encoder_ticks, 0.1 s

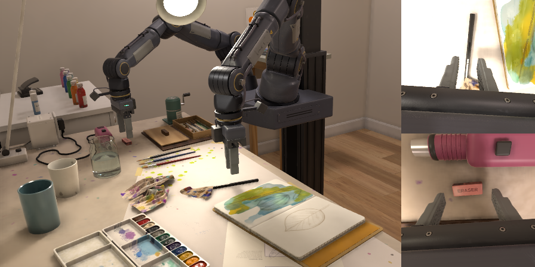R joints -21 73 2 47 -22 69 28, 612 32 42, 0 0 -100, 7 -100 0, 72. L joints 41 38 7 76 -24 57 -35, 455 528 54, -1 0 -100, 19 98 0, 28. Torso joints 446. Base. Camera 888 1384 482, -36 -87 -33, -91 41 -8
1805,2884,2074,2581,1796,2831,2362,72,2513,2479,2123,2913,1770,2694,1645,28,446,0,0,2048

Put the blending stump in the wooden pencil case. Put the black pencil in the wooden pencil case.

1811,2907,2071,2574,1795,2812,2361,72,2510,2521,2117,2895,1764,2669,1653,28,446,0,0,2048
